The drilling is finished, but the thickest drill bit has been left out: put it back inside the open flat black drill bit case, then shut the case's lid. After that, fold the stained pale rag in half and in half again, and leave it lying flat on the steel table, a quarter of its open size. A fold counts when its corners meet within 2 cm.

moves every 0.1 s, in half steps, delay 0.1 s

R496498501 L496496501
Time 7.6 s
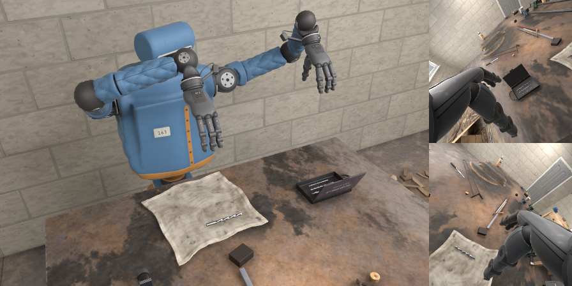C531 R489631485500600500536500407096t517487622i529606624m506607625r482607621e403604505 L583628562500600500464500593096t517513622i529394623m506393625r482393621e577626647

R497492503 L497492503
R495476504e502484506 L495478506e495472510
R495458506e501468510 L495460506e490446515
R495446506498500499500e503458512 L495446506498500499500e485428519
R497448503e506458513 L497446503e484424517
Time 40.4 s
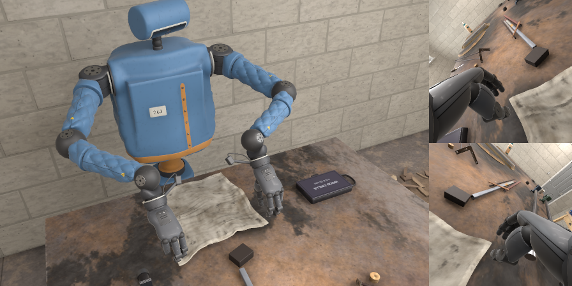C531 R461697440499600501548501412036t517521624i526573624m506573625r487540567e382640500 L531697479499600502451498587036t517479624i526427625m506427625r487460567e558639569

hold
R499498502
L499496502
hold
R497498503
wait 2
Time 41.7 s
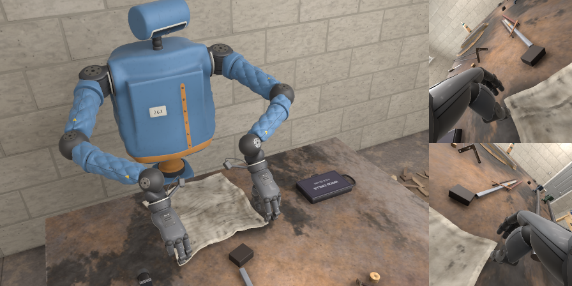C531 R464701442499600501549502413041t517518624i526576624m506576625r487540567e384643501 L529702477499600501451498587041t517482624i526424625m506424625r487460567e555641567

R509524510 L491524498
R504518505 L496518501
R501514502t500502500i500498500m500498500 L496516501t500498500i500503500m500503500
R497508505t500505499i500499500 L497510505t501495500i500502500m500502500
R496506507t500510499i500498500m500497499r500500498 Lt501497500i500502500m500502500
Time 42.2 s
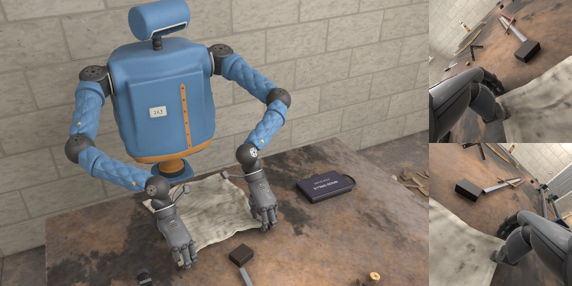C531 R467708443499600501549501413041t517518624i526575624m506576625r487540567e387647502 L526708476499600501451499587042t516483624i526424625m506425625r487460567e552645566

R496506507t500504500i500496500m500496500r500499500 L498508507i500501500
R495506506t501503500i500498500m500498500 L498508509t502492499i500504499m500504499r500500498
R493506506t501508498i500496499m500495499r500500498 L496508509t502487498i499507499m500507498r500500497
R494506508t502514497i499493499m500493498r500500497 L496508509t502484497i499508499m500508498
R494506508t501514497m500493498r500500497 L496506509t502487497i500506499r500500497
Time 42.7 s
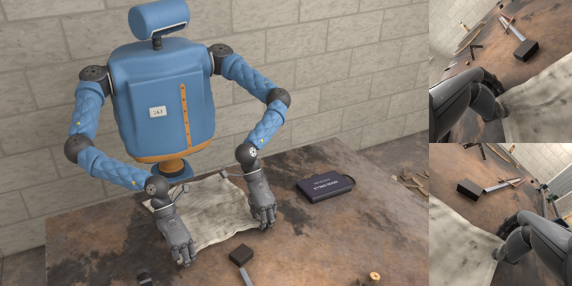C531 R466709444499600501549502413030t517525623i526571624m506571624r487540566e386647502 L526709477499600501451498587029t516476623i526430624m506430624r487460565e552645566

R496504507i500495499m500495499r500500497 L498506509t501491498i500505499m500505499r500500497
R494502508t501506499i500496499m500496499r500500497 L496504509t501494499i500505499m500505499r500500497
R495502510t501504500i500496500m500496500r500500497 L497504511r500500497
R495502510t500504500i500496500r500500497 L496502509t500497500i500504500m500503500r500500497
R494502508t500503500i500496500m500496500 L496502509t500497500i500503500m500503500
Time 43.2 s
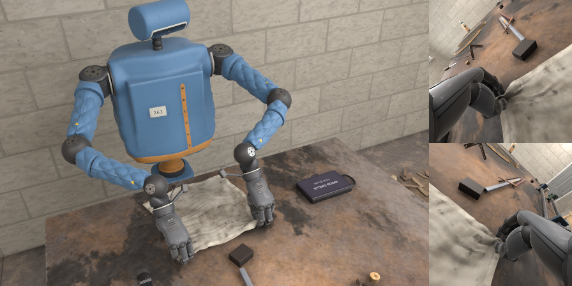C531 R465709446499600501549501413008t518539620i525564623m506563622r487540561e384647502 L525709479499600501451499587006t518461620i525438623m506438622r487460561e553645567

R494502508t500504499i500495499m500496499r500501498 L496502509i500504500m500503500r500499498
R494502508t500504499i500495499m500495499r500501498 L497504511t500497500m500503500r500499498
R495502510t500505499i500495499 L495504512t500496499i500505499m500504499
R494502508r500501499 Li500505499r500499499
Rt501505499i500495499m500496499 L498504509t500495499i500506499m500504499
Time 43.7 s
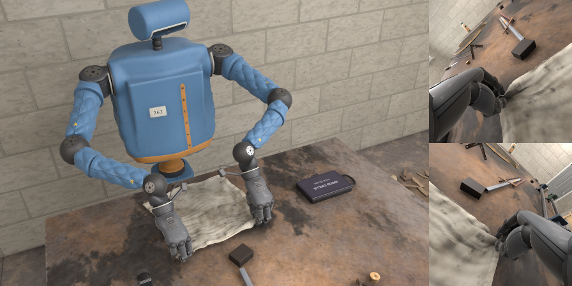C531 R464709447500600501549501413002t517541620i525561623m506559623r487541557e382648502 L524709480499600501451499587002t518459620i525439623m506441622r487459557e554645568

Ri500494499r500502499 Lr500499499
Rt501505499m500495499 Lm500504499
R495500506t501506498 L500502506t501494498i499507498
R493490510t501507498i499494498m500495498 L495492512m500505499
R490478517i499493498m500495498e489486497 L492478517t501493498
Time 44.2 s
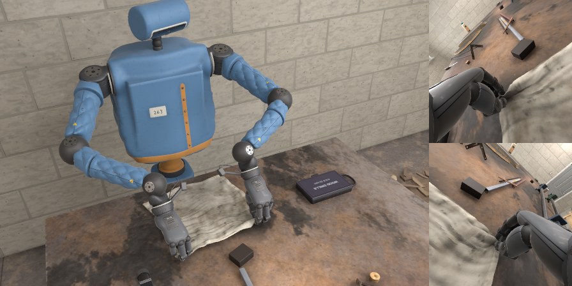C531 R464709448500600501549501413001t518541621i525560624m506558623r486543556e382647502 L524709480499600501451499587001t518459621i525440624m506442623r486457556e554645568

R490466522e482480495 L489466520
R489460526t501508497 L486460523i499507498m500505498e509480502
R491466526m500495498 L484466523t501492497e506482500
R491470519 L487470518
R494484514 L493486512t501491497i499507498
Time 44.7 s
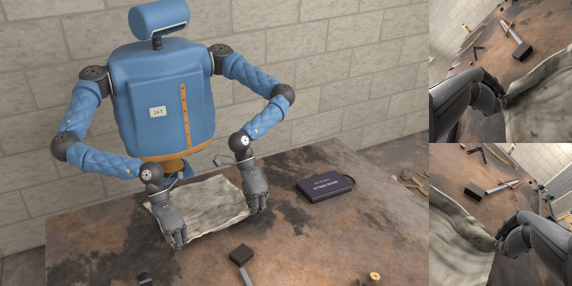C531 R462701453499600501549501413000t517541621i525559624m506556623r486543556e376643501 L521701485499600501451499587001t518460621i525441624m506443623r486457556e557641569

Ri499494498
Lm500505498
R501498502 L498496501i499508498
hold
Lt501490497m500506498
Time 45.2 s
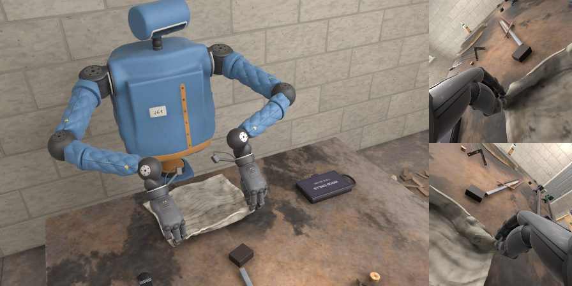C531 R461700454499600501549502413000t517541621i525559624m506556623r486543556e375642501 L520700486499600501451498587001t518460622i525442625m506443624r486457556e557641569

R499496502 L499496504
R493486512 L493486512i499508497
R486472525498500499500 L486474525498498499500t501489496m500506497
R479458537495500497500 L478458540495498497500
R473448550493500496500 L473448550493500496500
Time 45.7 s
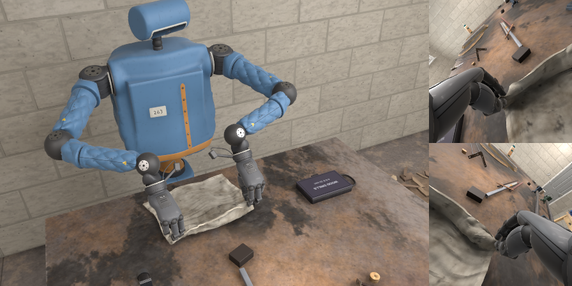C531 R459696457500600500549500413000t517541621i525559624m506556623r486543556e372642501 L518696490500600500451500587001t517460622i524442625m506444624r486457556e558640570

R469444557493500496500 L470446556493500496500e513482509
R467450559493500496500 L468452561493500496500e510480505
R464464564493500496500 L462464565493500496500
R462480569493500496500 L462478569492500494500
R462504569493500496500 L462502571492500494500
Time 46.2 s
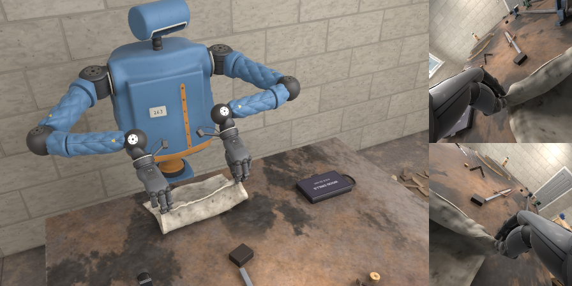C531 R450684473504600492549491413000t517542621i525559624m506556623r486543556e358638504 L509684505504600492451509587000t517460622i524442625m506444624r486457556e562636573

R465524566493500496500e458514520 L462524569493500496500
R466540562493500496500e463520523 L464540564494500495500
R467548557493500496500e465526525 L469548557494500495500
R469552553 L472552554495500497500
R473552545 L475552551e485536500
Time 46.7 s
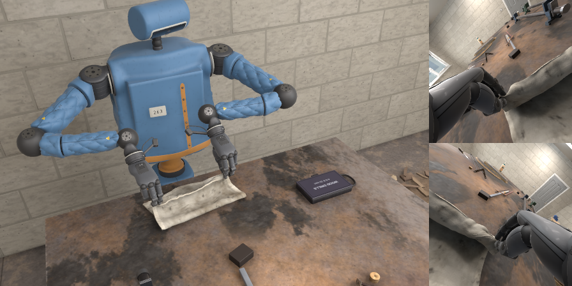C531 R440695491509598485548483414000t518542621i525559624m506556623r486543556e345645511 L499695524508598485451517586000t517460622i524442625m506444624r486457556e558646573

R479542535 L481544541
R485534527 L485534529
R487526520 L490528524
R488522518 L493524519
R493514512 L495514512
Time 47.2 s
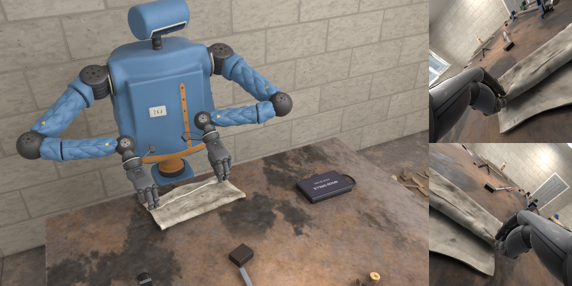C531 R436704497509599485548483414000t518542621i525559624m506556623r486543556e342649515 L495704531508598485451517586000t517460622i524442625m506444624r486457556e556652573

hold
hold
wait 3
R502496501
L503498503
hold
